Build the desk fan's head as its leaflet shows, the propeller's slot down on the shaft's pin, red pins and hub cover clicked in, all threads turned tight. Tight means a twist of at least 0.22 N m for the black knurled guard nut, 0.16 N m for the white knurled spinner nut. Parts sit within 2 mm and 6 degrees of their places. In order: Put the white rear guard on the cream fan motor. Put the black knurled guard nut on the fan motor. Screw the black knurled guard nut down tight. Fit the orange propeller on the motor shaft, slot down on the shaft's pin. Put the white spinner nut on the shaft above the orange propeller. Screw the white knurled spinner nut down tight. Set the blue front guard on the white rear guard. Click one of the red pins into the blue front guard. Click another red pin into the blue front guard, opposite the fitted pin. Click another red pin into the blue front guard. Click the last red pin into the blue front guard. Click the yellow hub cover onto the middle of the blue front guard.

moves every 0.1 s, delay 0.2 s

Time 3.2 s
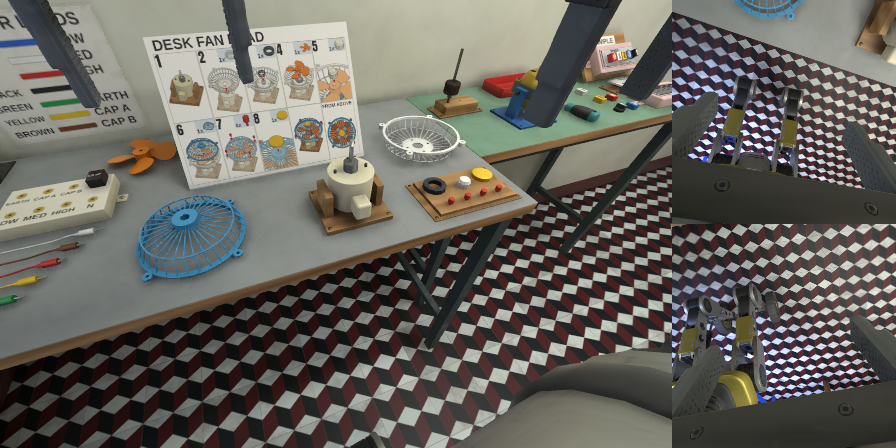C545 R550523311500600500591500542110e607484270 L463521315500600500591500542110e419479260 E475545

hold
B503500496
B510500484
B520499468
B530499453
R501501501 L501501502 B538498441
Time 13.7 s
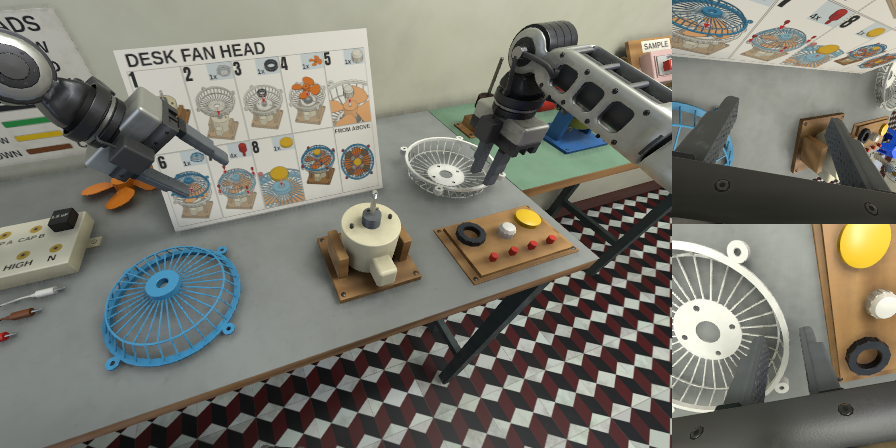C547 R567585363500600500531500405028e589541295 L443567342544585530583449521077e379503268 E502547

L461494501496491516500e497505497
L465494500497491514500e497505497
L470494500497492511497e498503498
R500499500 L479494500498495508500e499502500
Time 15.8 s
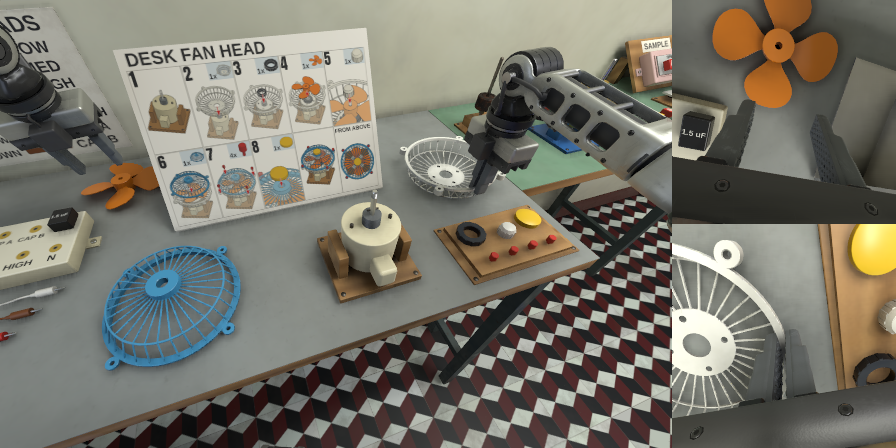C547 R567592363500600500532500405005e589543295 L389577363495596528593495535050e383514279 E502547

L490521520501501503500
L495517510e510505512
L499512504e505501505
L500506501e501501501
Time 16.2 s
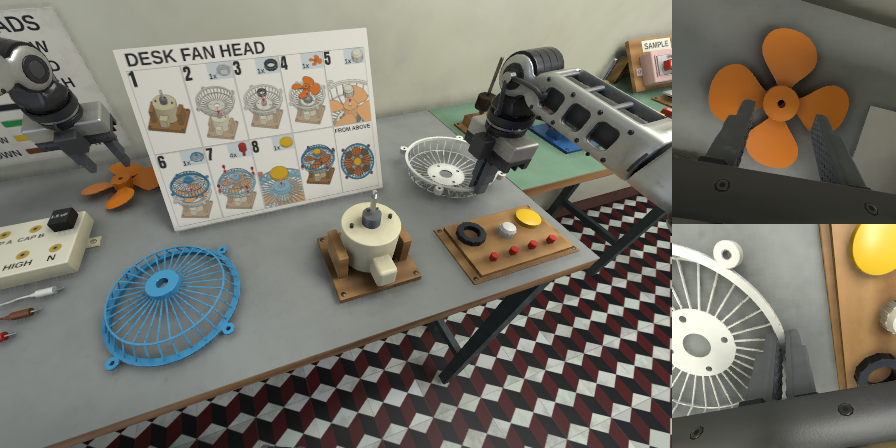C547 R567592363500600500532500405005e589543295 L384586374491595529594499533050e389519288 E502547

hold
hold
hold
R500492500
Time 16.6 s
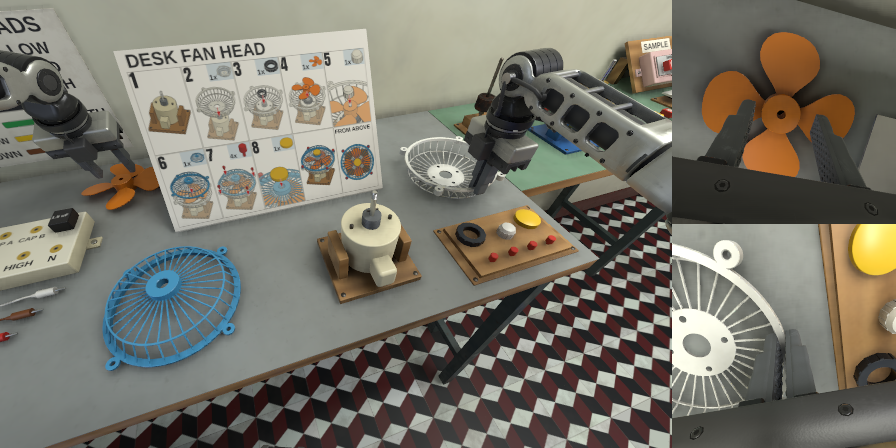C547 R567592363500600500532500405005e589544295 L384589374490595530594499533050e389519288 E502547

R500483500
R500478500500499500500
R500477498500497500500
R499470492500489500500
R498463485500480500500
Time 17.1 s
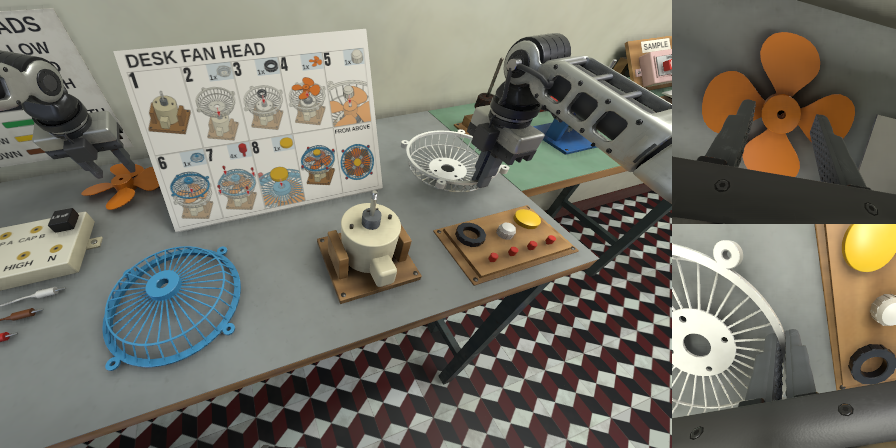C547 R567585363500600500533500406005e590540295 L384589374490595530594499533050e389519288 E502547

R495462479500474500500e517481492
R492466477500472500500e518475491
R488471479500471500500e515470492
R484474481499471501500e509471494 Le500500500
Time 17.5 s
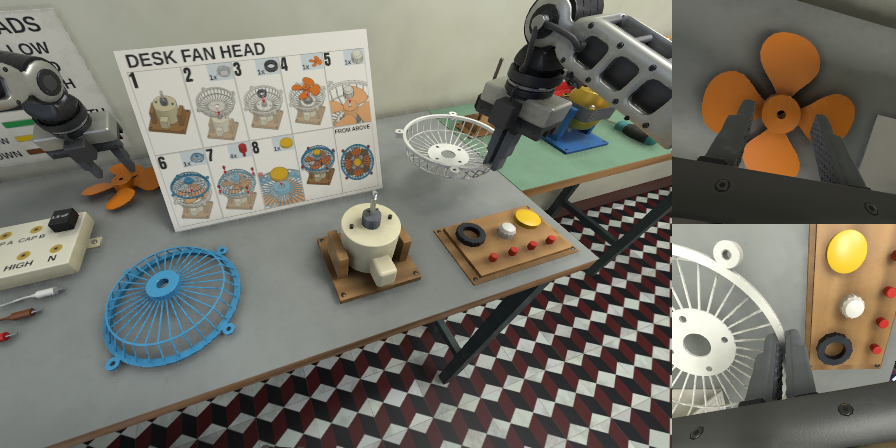C547 R566570356501600500560500420005e596532292 L384589374490595530594499533050e389519288 E502547

R481477483499471501500e504478496
R479478484500470500500e500480499
R476479485500470500500e497478500
R473480486500471500500e494478502
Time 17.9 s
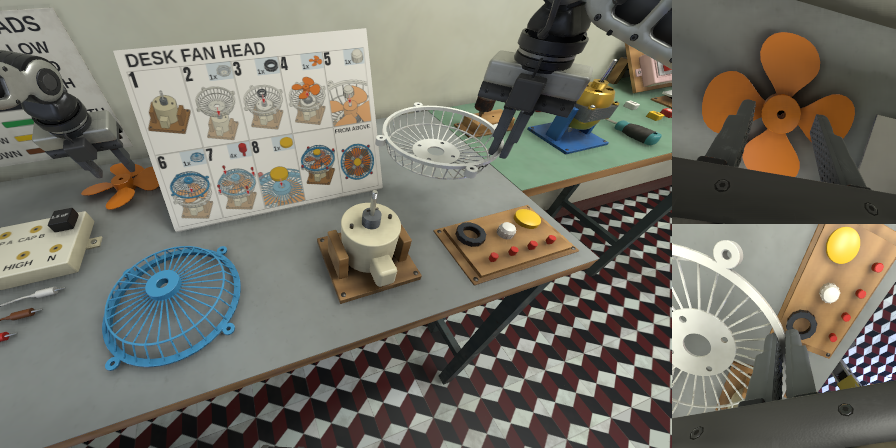C547 R559559348500600500588500452005e599521291 L384588374490595530594499533050e389519288 E502547

R472482486500471500500e492483503
R470483486500471501500e490483504
R468485484500472501500e488484505
R467487483500475500500
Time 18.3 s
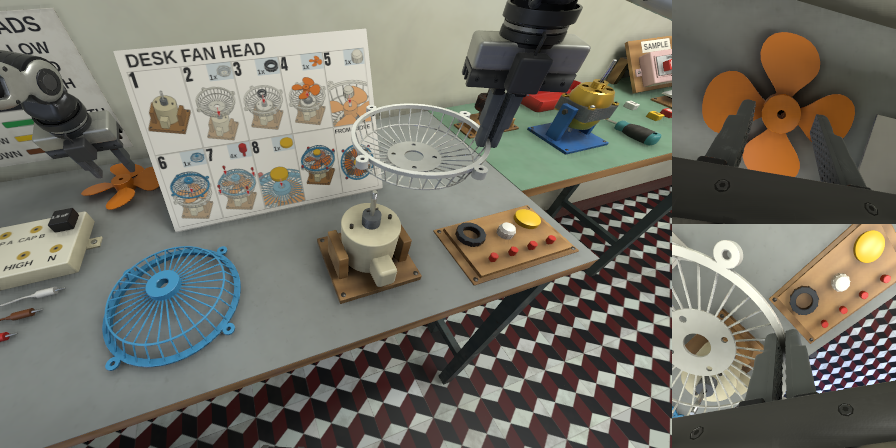C547 R548551342501600500600499495005e595513292 L384589374490595530594499533050e389519288 E502547

R471493484500481500500
R478499487500487501500
R488505492500493501500
R496509497
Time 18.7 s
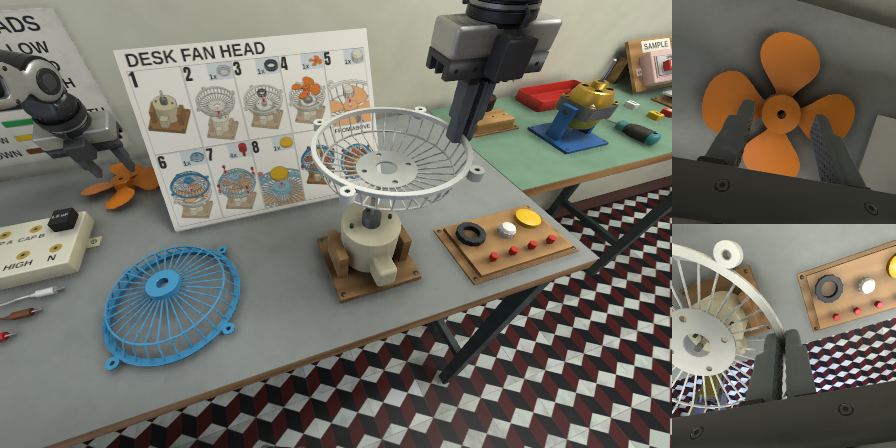C547 R536547336501600500597499525005e592510294 L384589374490595530594499533050e389519288 E502547

R499507500499499500500
R500503500
hold
hold
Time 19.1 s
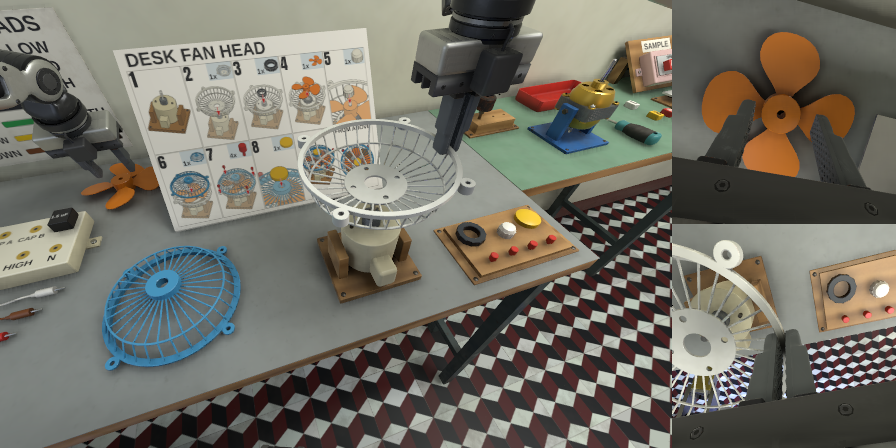C547 R533550334500600500595500532005e591511295 L384589374490595530594499533050e389519288 E502547

R501501500500501501500
R501504500500502501500
R501510500
R500517500
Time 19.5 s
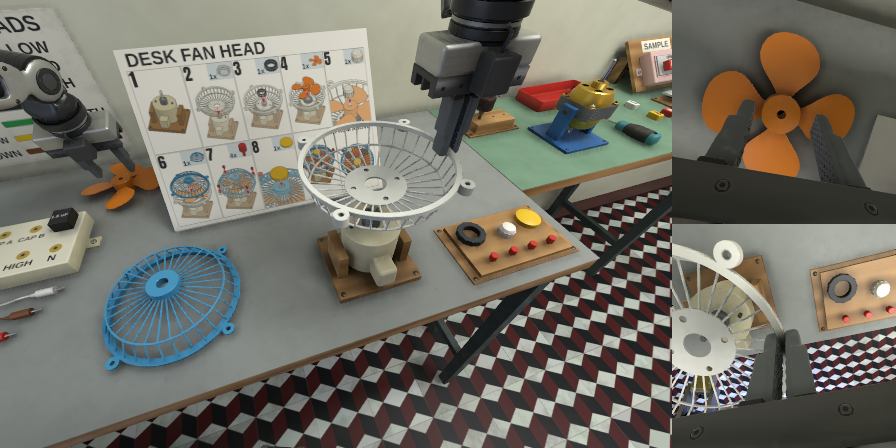C547 R533550334500600500595500531005e591512294 L384589374490595530594499533050e389519288 E502547

R500520500
R500520500
R500519500
R500518500
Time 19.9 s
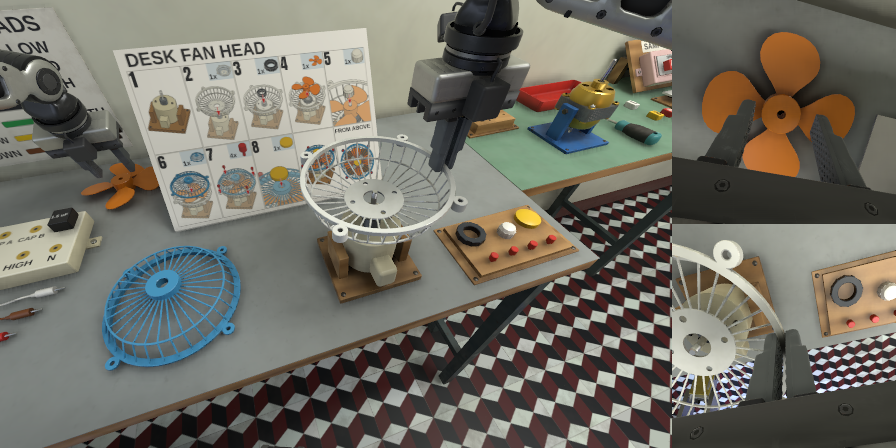C547 R533558334500600500595500531005e592516294 L384589374490595530594499533050e389519288 E502547

R500514500
R500511499
R500509499
R500507500
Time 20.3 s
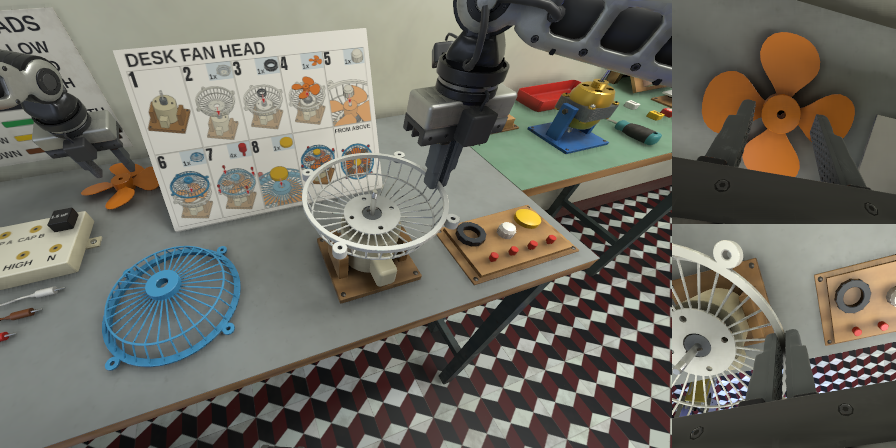C547 R533565334500600500595500531005e593519294 L384589374490595530594499533050e389519288 E502547

R500506501
R500505500
R500503500
hold
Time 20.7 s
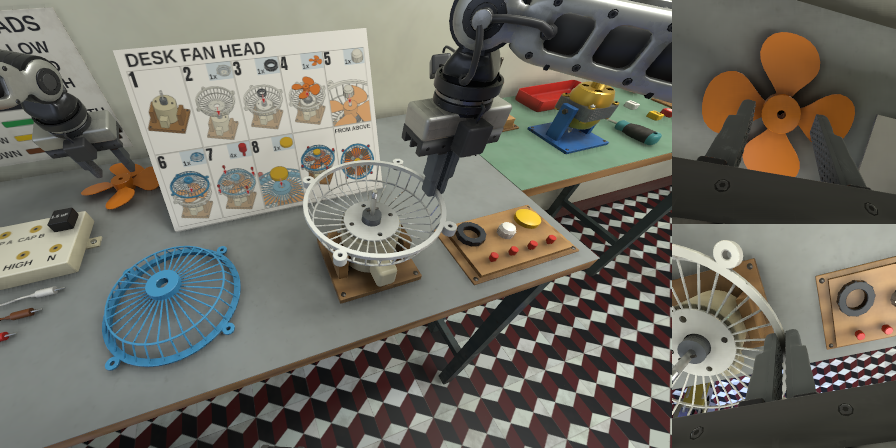C547 R533568334500600500595500531005e593520294 L384589374490595530594499533050e389519288 E502547

hold
R500500500500500499523
hold
hold
hold
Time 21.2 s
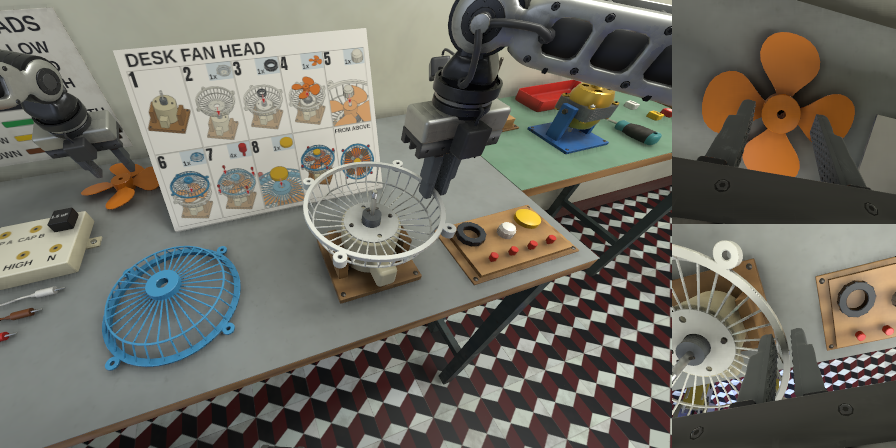C547 R533568334501600500595500531028e593520295 L384589374490595530594499533050e389519288 E502547

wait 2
R500493500
R502486501
R510484502500503500500
R521488504500506500510
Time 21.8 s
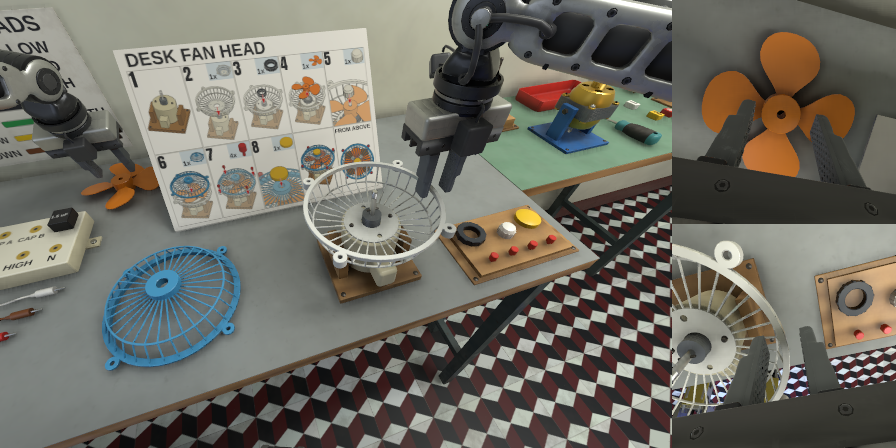C547 R533566334501600500595499531028e593520295 L384589374490595530594499533050e389519288 E502547

R531494506500511501500
R537502506500514501519
R536517505500517500500
R530530504500519500510
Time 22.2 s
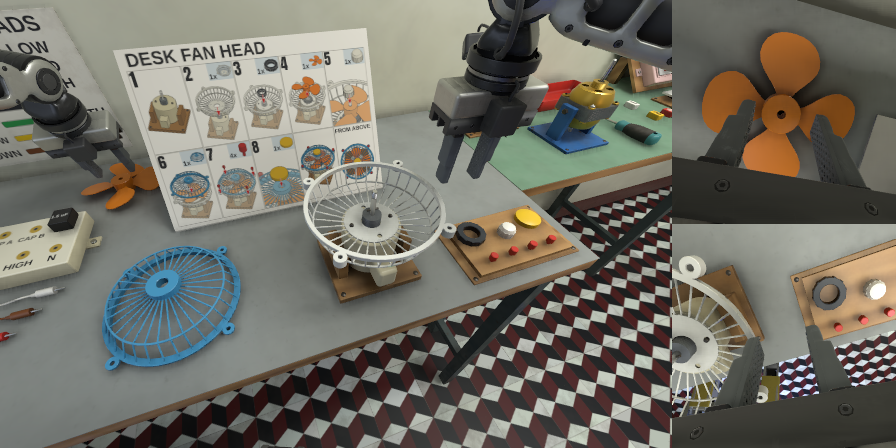C547 R543562336500600500598500519049e597518292 L384589374490595530594499533050e389519288 E502547

R523539503500519500500e513512489
R518543502500518500500
R512540501500514500500
R507534500500510500500
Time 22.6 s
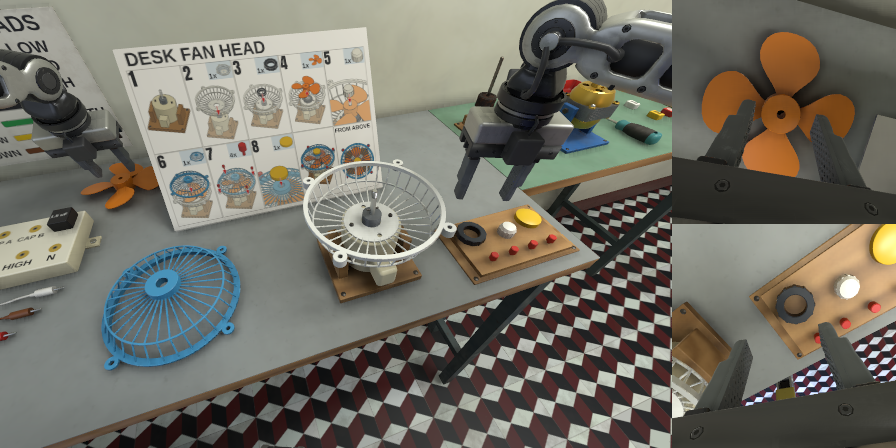C547 R556577337499600500599501489060e606523285 L384588374490595530594499533050e389519288 E502547

R503524500
R501515500
R500507500
hold
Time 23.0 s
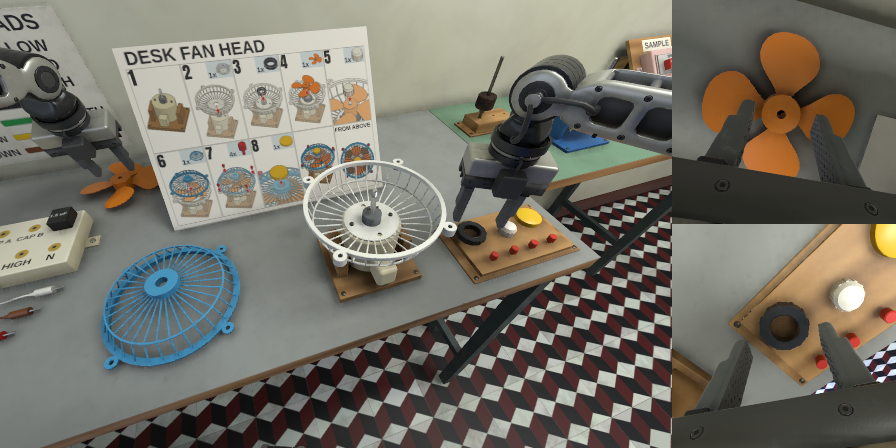C547 R558588337499600500598501480060e606528284 L384588374490595530594499533050e389519288 E502547

hold
hold
R500507500
R500514500
R500515500
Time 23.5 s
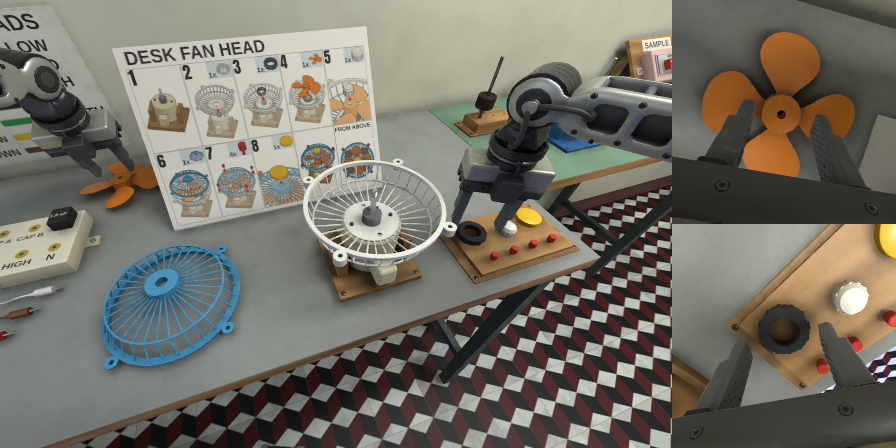C547 R558589337499600500598501481060e606529284 L384588374490595530594499533050e389519288 E502547

R500510500
R500505500
hold
hold
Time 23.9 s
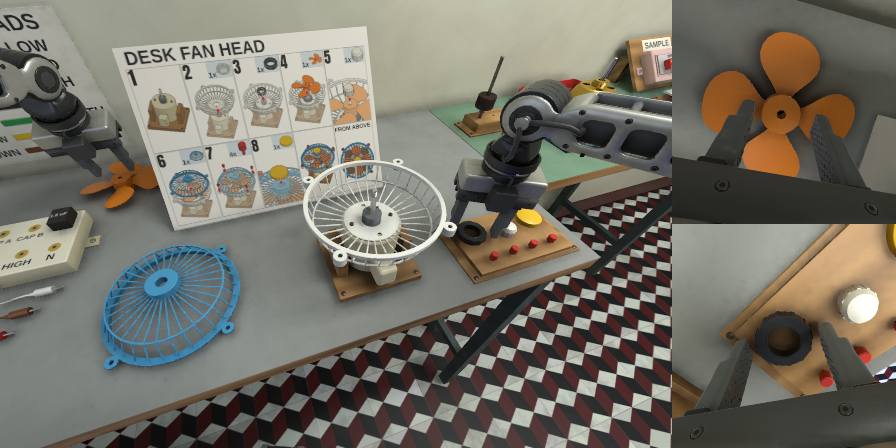C547 R558594337499600500598501481060e606531284 L384588374490595530594499533050e389519288 E502547

R500500500500500500480
hold
hold
hold
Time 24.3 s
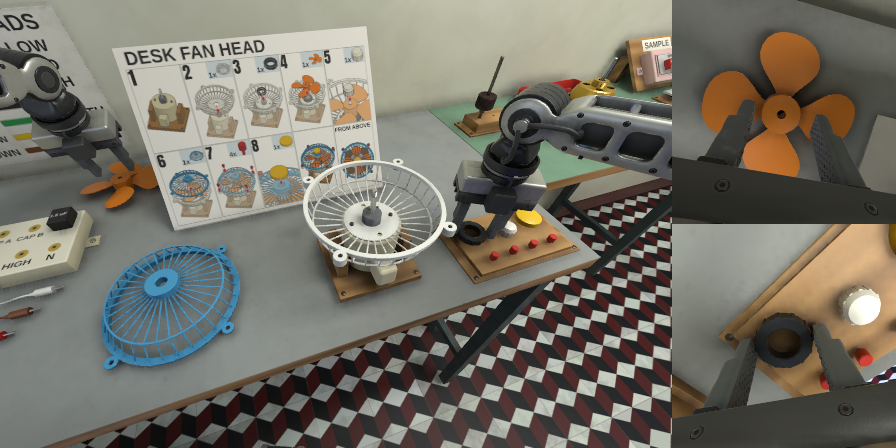C547 R558594337499600500598501481047e606531284 L384588374490595530594499533050e389519288 E502547

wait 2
R500492500500500500490
R500482500
R499471500501496500500
R496463499500490500500
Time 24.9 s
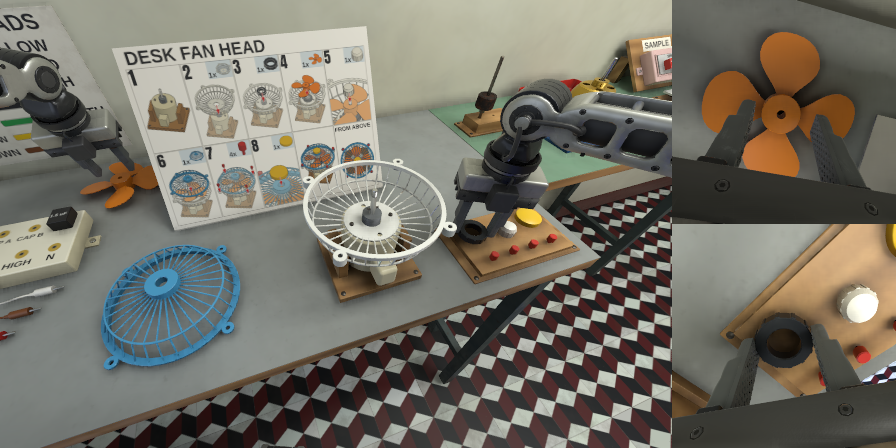C547 R558591337499600500598501481047e606529284 L384588374490595530594499533050e389519288 E502547

R491455498500483499500
R486450497500479499500
R479451495500476500500
R471455493500473500500
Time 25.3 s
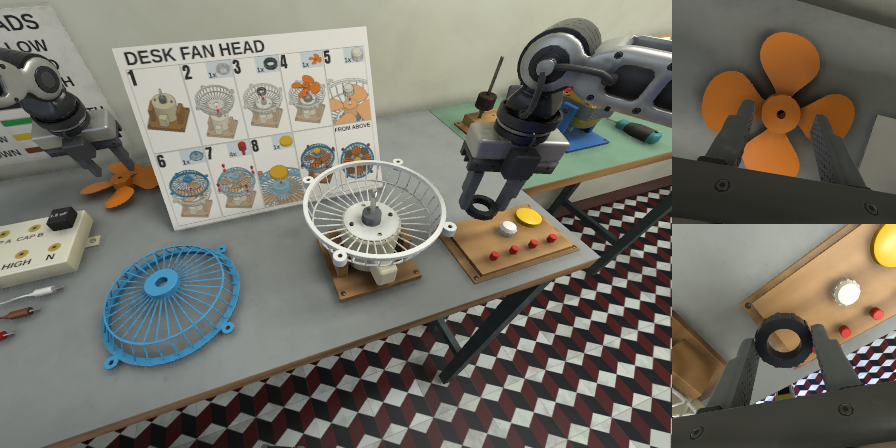C547 R555575337500600501600500498047e606525285 L384588374490595530594499533050e389519288 E502547

R462463491500472500500e480481515
R456471490500472500500e474482518
R452480489500472500500e470485519
R449487488500473500500e466491520
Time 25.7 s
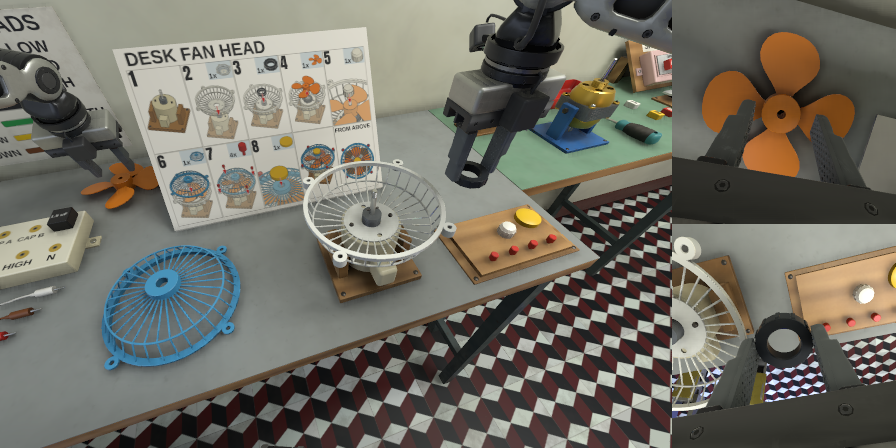C547 R539557333500600501591500542047e597515291 L384588374490595530594499533050e389519288 E502547

R449492489500477500500e466494518
R453496489500481500500
R462501491500486500500
R473505494500491500500
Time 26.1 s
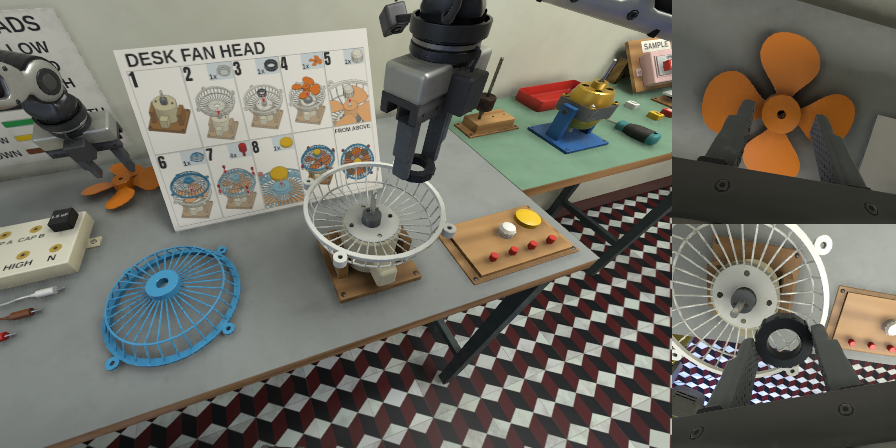C547 R518553328500600500571499571047e583512299 L384588374490595530594499533050e389519288 E502547

R485509497500495501500
R495511499
hold
R501502500
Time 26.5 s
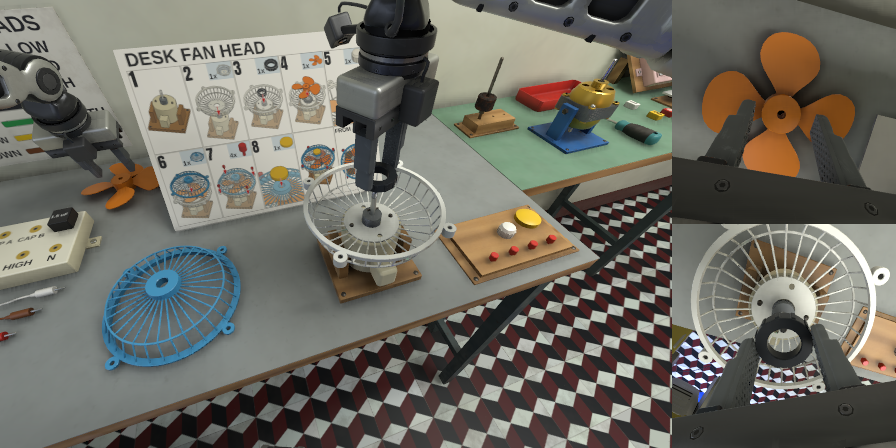C547 R510556326500600501564500577047e577513301 L384588374490595530594499533050e389519288 E502547

R500500500
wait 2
R500501500
R500504500
R500509500
R501514500
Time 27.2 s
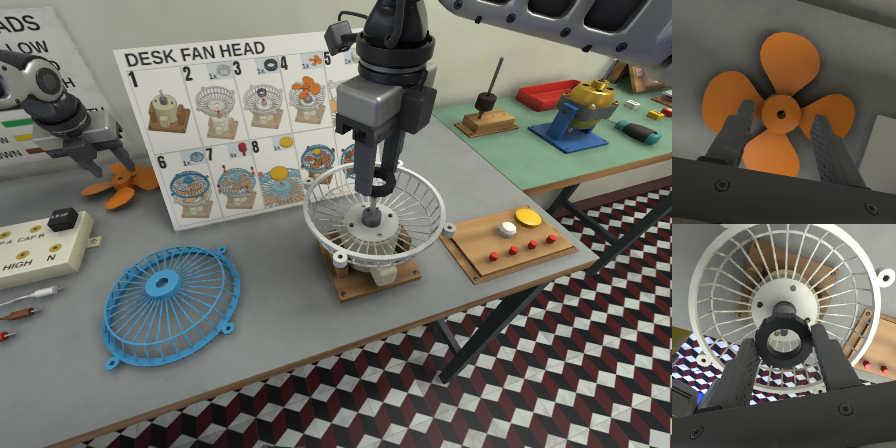C547 R511557326500600501564500577047e578514301 L384588374490595530594499533050e389519288 E502547

R500517500
R500517500
R500516500
R500515499
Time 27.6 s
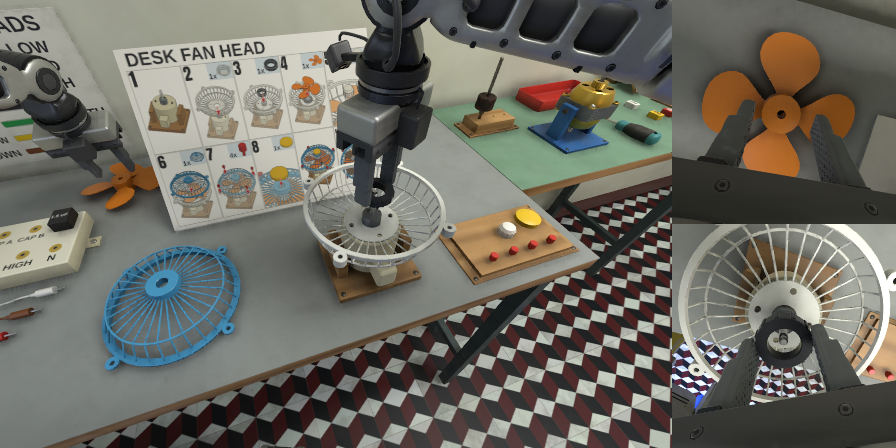C547 R511563326500600501564500577047e578517302 L384588374490595530594499533050e389519288 E502547

R500512500
R500510500
R500507500
R500505500
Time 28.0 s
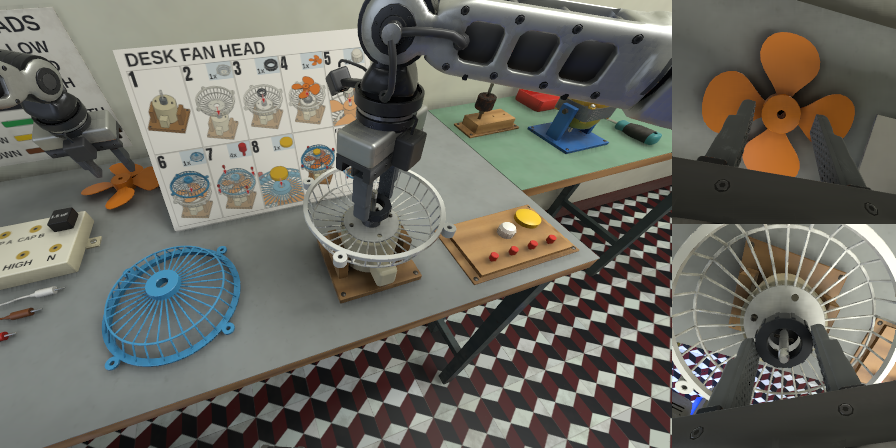C547 R511569326500600501564500577047e579520302 L384588374490595530594499533050e389519288 E502547

R500505500
R500505500
hold
hold
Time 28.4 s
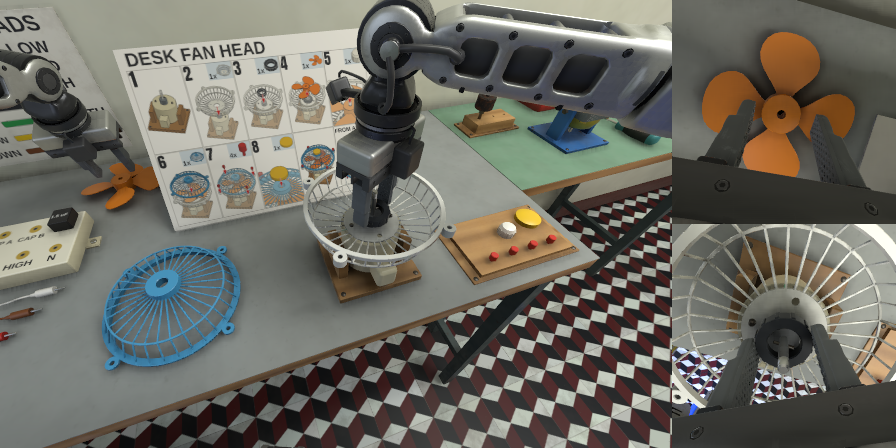C547 R511571326500600501564500577047e579521302 L384588374490595530594499533050e389519288 E502547

R500501500500523500500
R500501500499546500500
R500501500499556500500
R500501500499557500500e499495500
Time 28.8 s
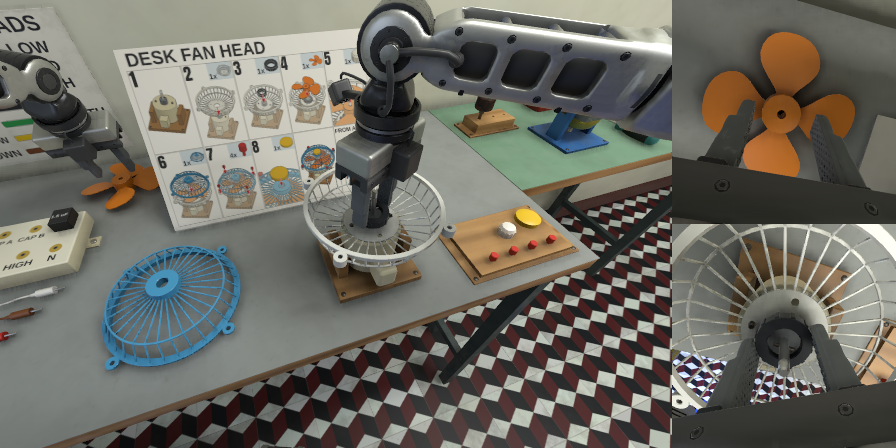C547 R511571326499600501573500569047e579521302 L384588374490595530594499533050e389519288 E502547

R500501500499557500500
R500501500499556500500
R500501500499556501500
R499501500499556501500
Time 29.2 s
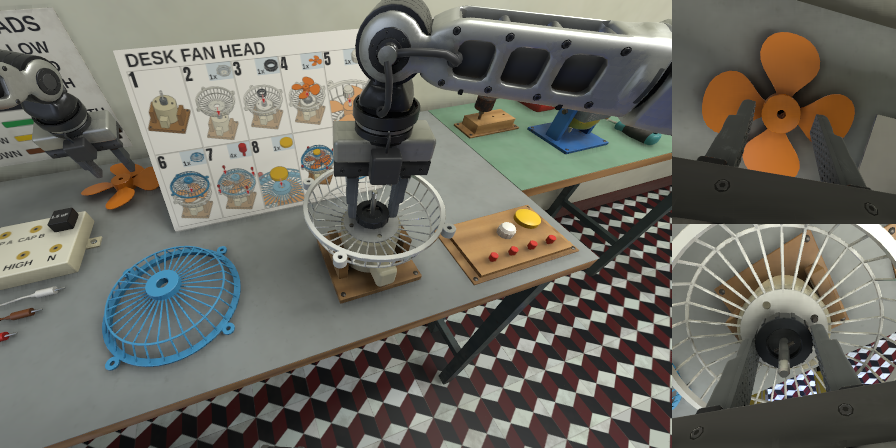C547 R511572326500600500599500483047e578519302 L384589374490595530594499533050e389519288 E502547

R499501500499557501500
R499501500500557501500
R499501500499556501500e501495499
R499501500499556501500
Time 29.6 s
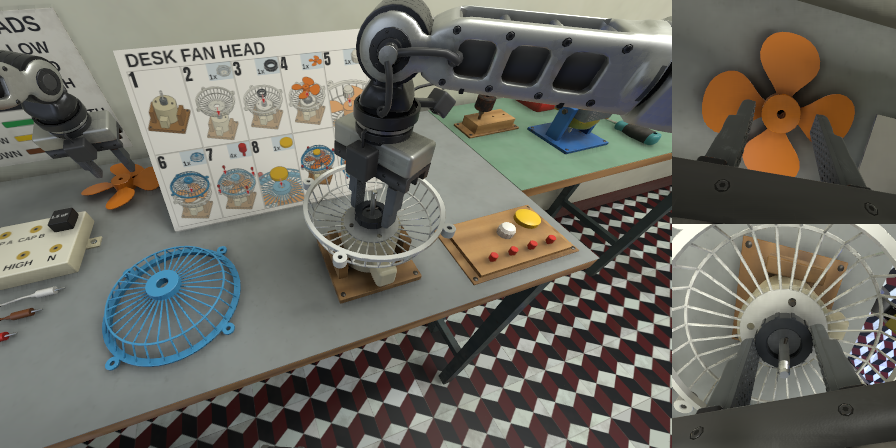C547 R511572326499600500563500422047e579519302 L384589374490595530594499533050e389519288 E502547

R499501500499557500500
R499501500499557500500
R499501501499556501500
R499501501499556501500
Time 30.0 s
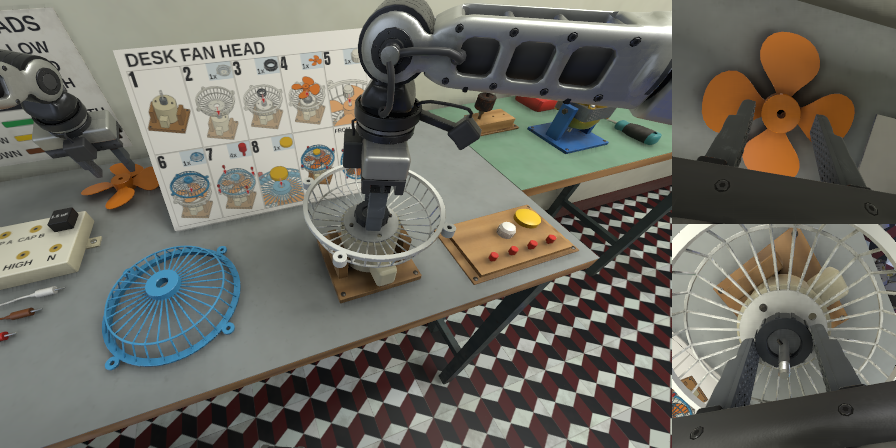C547 R511572326499600501475500403047e579517301 L384588374490595530594499533050e389519288 E502547

R499501501499557501500
R499501501499557501500
R499501501499557502500
R499501501499556502500e501495499
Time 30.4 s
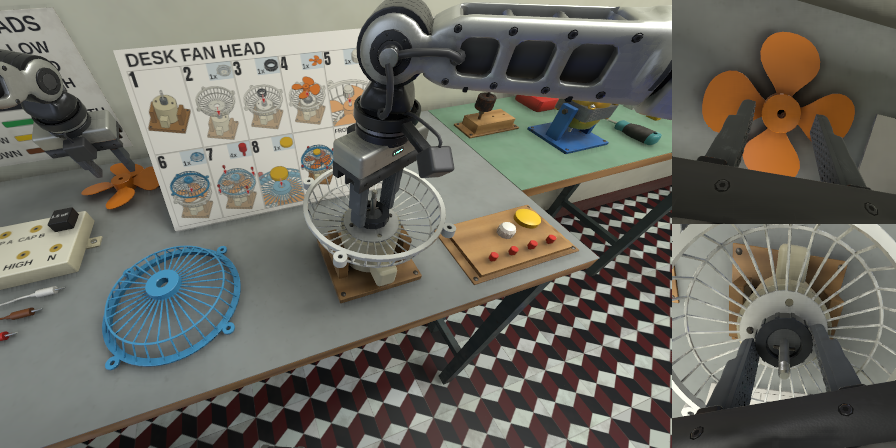C547 R511572326500600501417500444047e579516301 L384588374490595530594499533050e389519288 E502547

R499501501499556502500
R499501501500557502500
R499501501500557502500
R500501501500556502500
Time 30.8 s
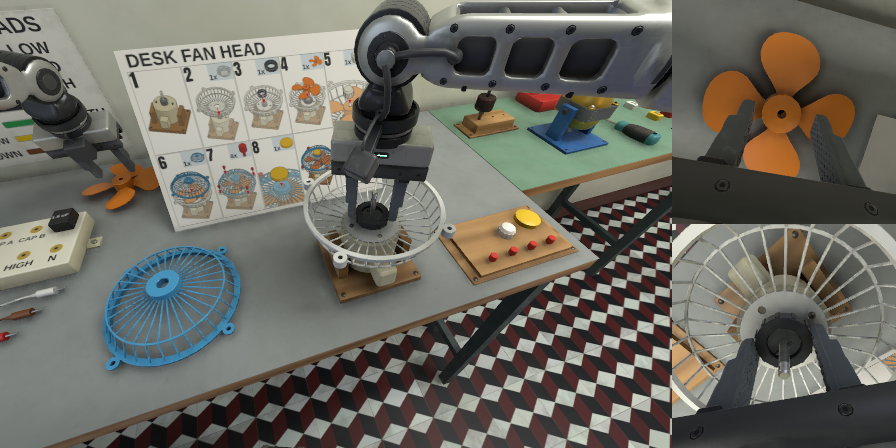C547 R511572326500600501403500523047e578514301 L384589374490595530594499533050e389519288 E502547

R500501501501556502500
R500501501501553501511e500492498
R500501501501534501500
R500500501501513501500
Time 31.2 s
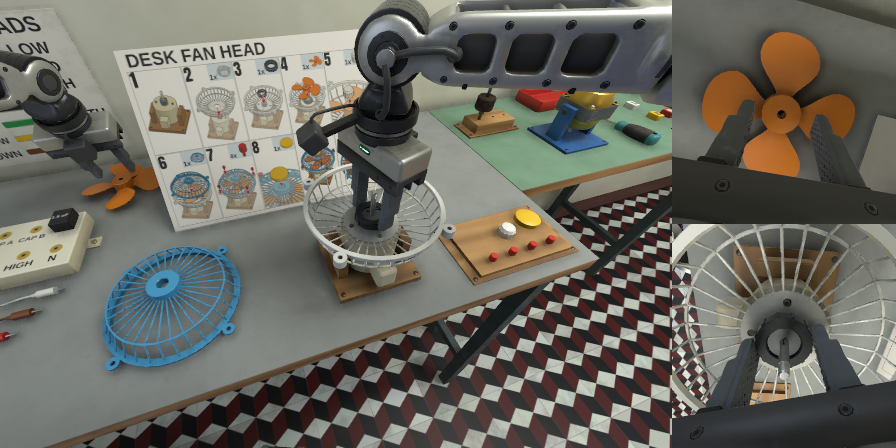C547 R511572326500600500460500591053e578511301 L384589374490595530594499533050e389519288 E502547

hold
R500499500
hold
hold
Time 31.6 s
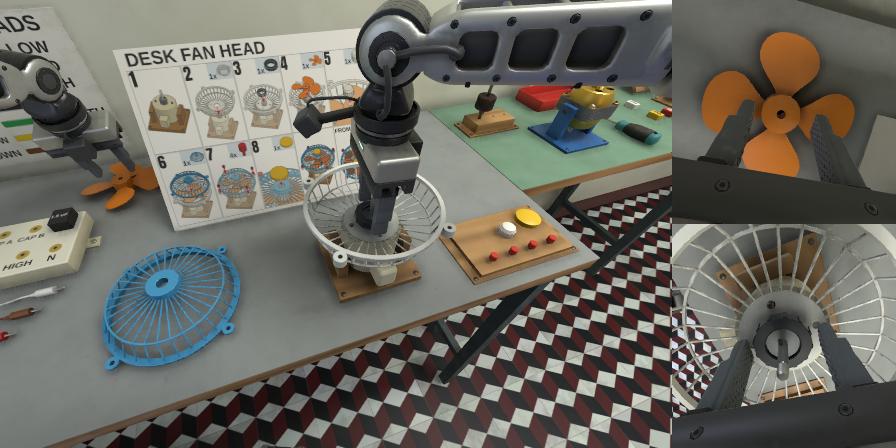C547 R511572327499600501479499598058e578510300 L384588374490595530594499533050e389519288 E502547

R500500500500477499500
R500500500500454499500
R500501500500444500500
R501500500500444500500
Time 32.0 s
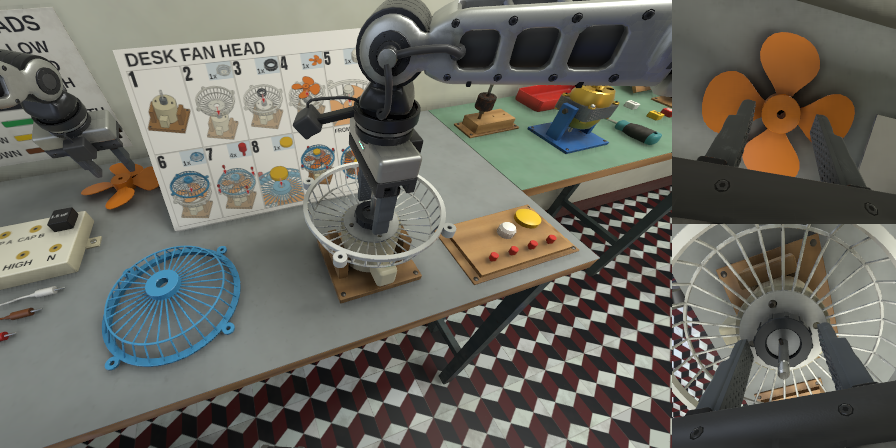C547 R511572326500600501458499591058e578511301 L384588374490595530594499533050e389519288 E502547

R501500499500444499500
R500500500500443499500
R499501500500443500500
R500500500500444500500
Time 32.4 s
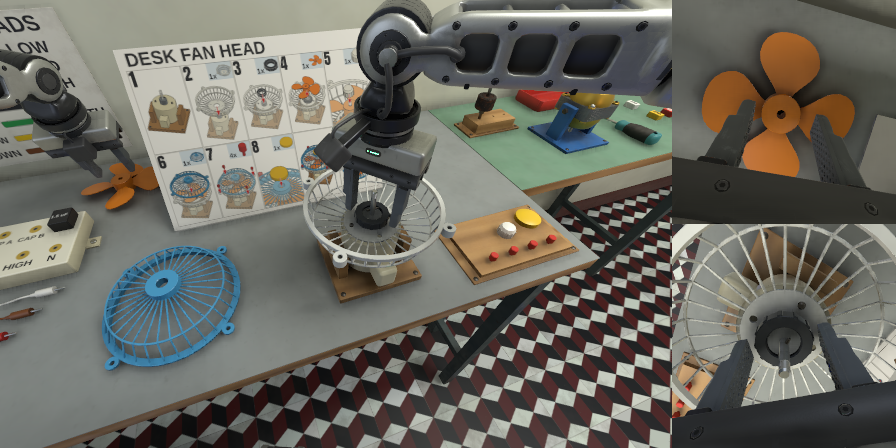C547 R511572326500600500409500541058e578513301 L384588374490595530594499533050e389519288 E502547

R500500500500444500500
R500500500500443500500e501501500
R500500500500443500500
R500500500501444500500
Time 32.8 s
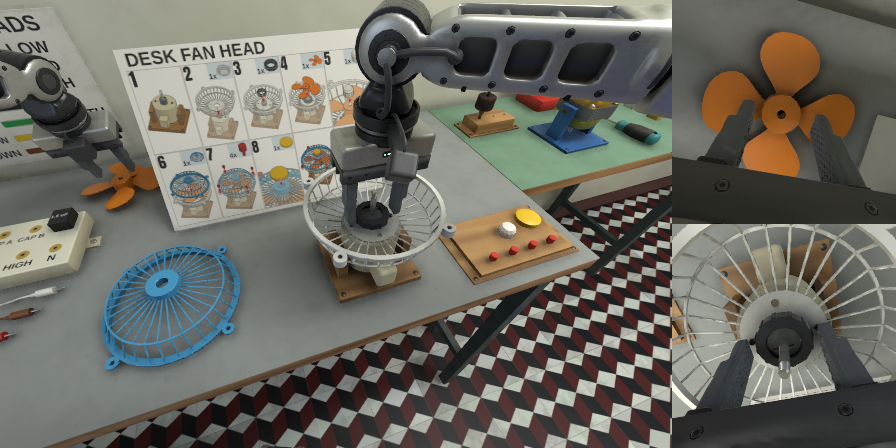C547 R511572326500600500408500460058e578516301 L384588374490595530594499533050e389519288 E502547

R500501500500444500500
R500500500500444500500
R500500500500444500500
R500500499500443500500
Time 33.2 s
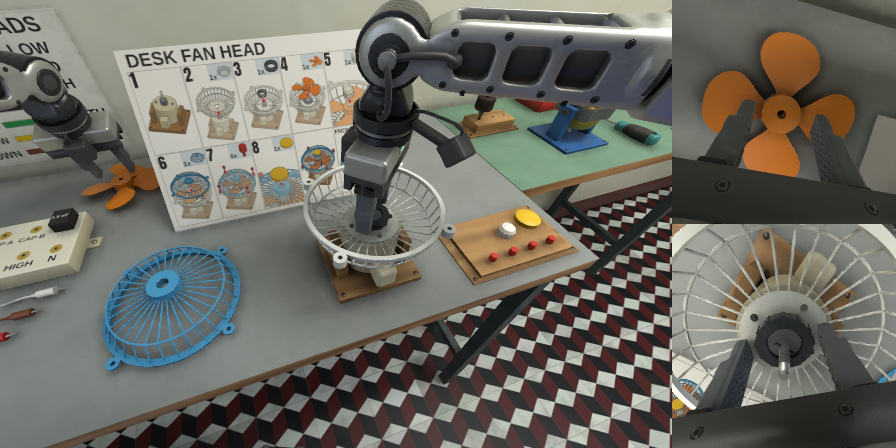C547 R511572326500600500477500403058e578518301 L384589374490595530594499533050e389519288 E502547

R500500500500443500500
R500500500500444500500
R500500500500444500500
R500500500500443500500
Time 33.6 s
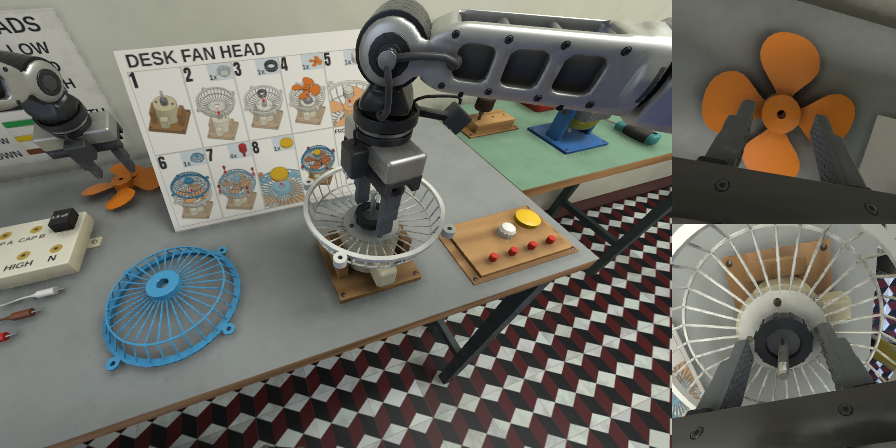C547 R511572326500600500556500417058e579520302 L384589374490595530594499533050e389519288 E502547

R500500500500443500500e500500500
R500500500500444500500
R500500500500444500500
R500500500500444500500
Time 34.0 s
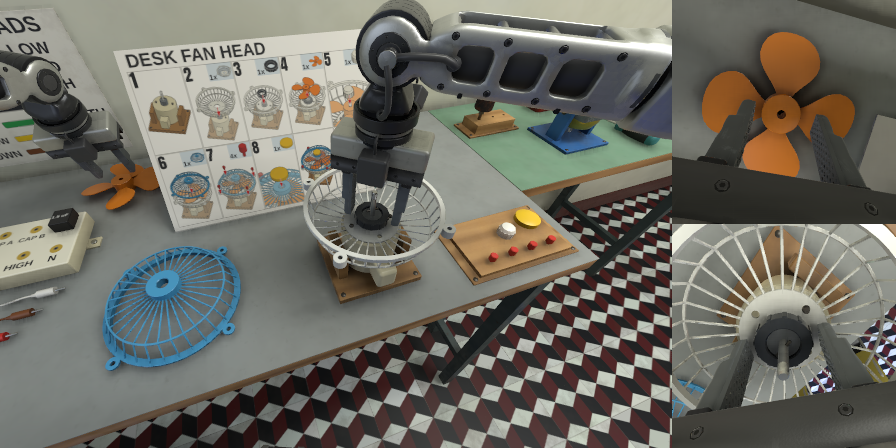C547 R511572326500600500597500476058e579520302 L384589374490595530594499533050e389519288 E502547

R500500500500443500500
R500500500500447500500
R500500500500467500500
R500500500500491500482
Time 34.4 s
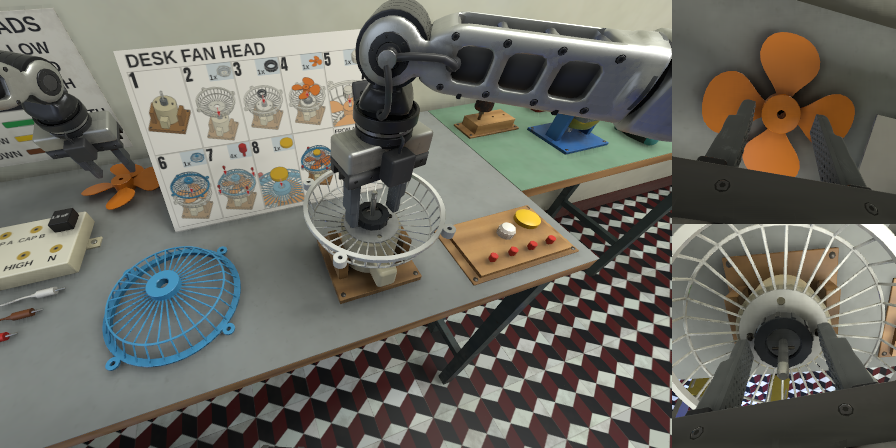C547 R511572326500600500584500555058e578521302 L384589374490595530594499533050e389519288 E502547

R500500500500521500500
R500500500500544500500
R500500500500554500500e499495500
R500500500500556500500
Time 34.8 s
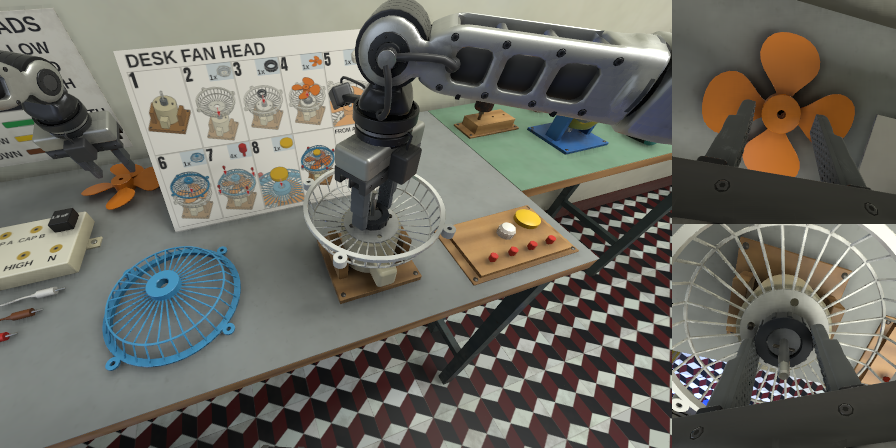C547 R511572326500600500573500568047e578522302 L384589374490595530594499533050e389519288 E502547

R500500500500557500490
R500500500500557500500
R500500500500557500500
R500500500500556500500
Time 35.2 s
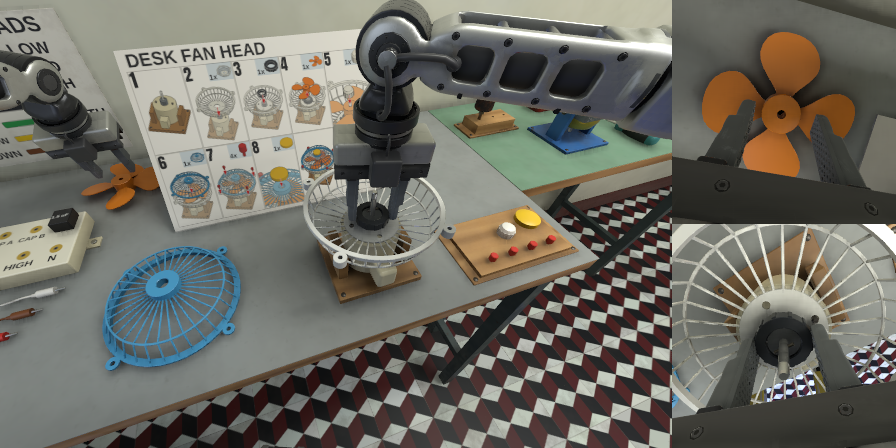C547 R511572326500600500600500494047e579521302 L384589374490595530594499533050e389519288 E502547

R500500500500556500500
R500500500499557500500e501494499
R500500500499557500500
R500500500500556500500
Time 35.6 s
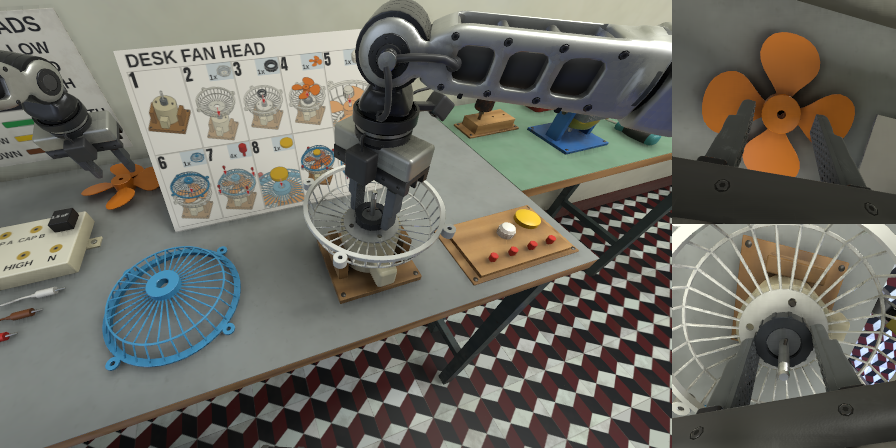C547 R511573326500600500563500422047e579520302 L384589374490595530594499533050e389519288 E502547

R500500500500556500500
R501500500499557500500
R501500500499557500500
R500500500499556500500
